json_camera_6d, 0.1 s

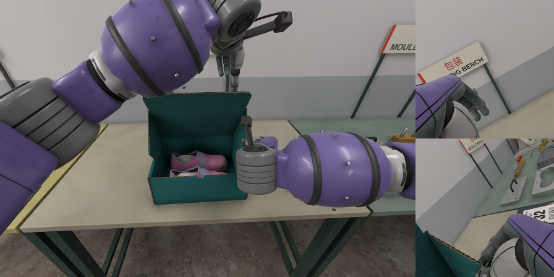R 117 7 520, -34 -13 93, 94 -6 33, 0, tips 15 39 124, 19 52 124, 4 53 124, -13 52 121. L 65 -153 456, 14 59 80, 4 80 -60, 50, tips 15 -14 124, 21 -79 126, 4 -79 125, -12 -80 121. Base. Head 0 33. Camera 486, 0 -84 -55
{"right": {"position": [0.117, 0.007, 0.520], "rotation": [-0.018, -0.990, -0.139, 0.942, -0.063, 0.330], "gripper": 0.000, "thumb": [0.015, 0.039, 0.124], "index": [0.019, 0.052, 0.124], "middle": [0.004, 0.053, 0.124], "ring": [-0.013, 0.052, 0.121]}, "left": {"position": [0.065, -0.153, 0.456], "rotation": [0.989, -0.118, -0.089, 0.042, 0.800, -0.599], "gripper": 0.050, "thumb": [0.015, -0.014, 0.124], "index": [0.021, -0.079, 0.126], "middle": [0.004, -0.079, 0.125], "ring": [-0.012, -0.080, 0.121]}, "base": [0.000, 0.000, 0.000], "head": [-0.003, 0.579]}

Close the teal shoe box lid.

{"right": {"position": [0.117, 0.007, 0.520], "rotation": [-0.013, -0.990, -0.139, 0.940, -0.059, 0.335], "gripper": 0.000, "thumb": [0.018, 0.069, 0.109], "index": [0.020, 0.037, 0.118], "middle": [0.004, 0.046, 0.122], "ring": [-0.012, 0.048, 0.119]}, "left": {"position": [0.064, -0.149, 0.455], "rotation": [0.989, -0.121, -0.084, 0.046, 0.795, -0.605], "gripper": 0.050, "thumb": [0.015, -0.014, 0.124], "index": [0.021, -0.079, 0.126], "middle": [0.004, -0.079, 0.125], "ring": [-0.012, -0.079, 0.121]}, "base": [0.000, 0.000, 0.000], "head": [-0.003, 0.579]}
